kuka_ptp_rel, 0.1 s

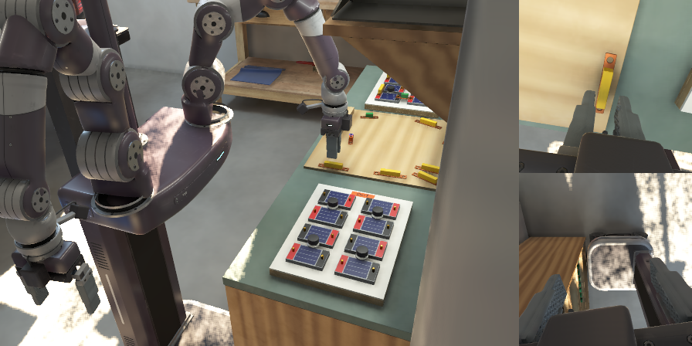R joints 80 -5 28 129 1 29 -1, 101 -422 158, 0 1 -100, -99 -17 0, 94. L joints 26 17 39 100 0 23 -25, 365 334 66, 0 0 -100, 2 -100 0, 24. Torso joints 730. Base. Camera 680 -792 782, -37 75 -56, 91 40 -7

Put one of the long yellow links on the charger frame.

R: PTP_REL {A1 -0.05, A2 -0.03, A3 -0.01, A4 0.02, A5 -0.02, A6 0.01, A7 0.07}
L: PTP_REL {A1 0.17, A2 1.22, A3 0.58, A4 -0.64, A5 0.01, A6 -1.14, A7 -0.18}
